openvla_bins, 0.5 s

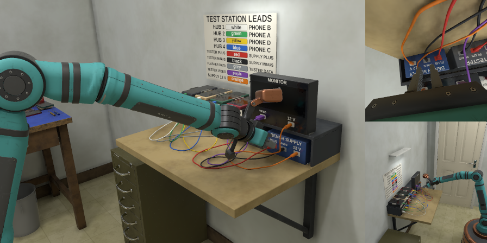R 282 73 1134, 71 32 63, -59 -22 78, 20. Camera 535, -7 -94 -33

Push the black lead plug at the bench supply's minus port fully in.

116 82 88 128 128 128 46
